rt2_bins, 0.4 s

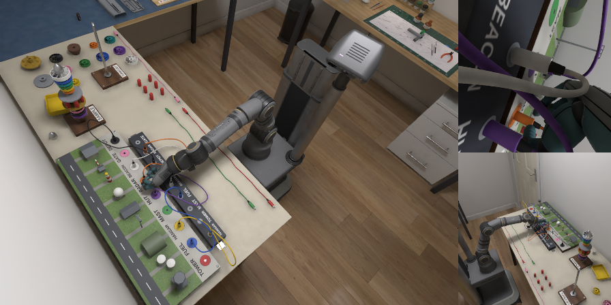R 635 -62 50, 41 -74 -53, 87 49 -1, 8, tips 14 25 90, 15 54 91, 6 37 54. Base. Camera 805 411 987, -43 -33 -84, -75 65 13

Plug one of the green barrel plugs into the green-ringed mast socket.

0 110 140 175 141 131 125 221 128 128 128 128 127 128 127 128 132 128 128 128
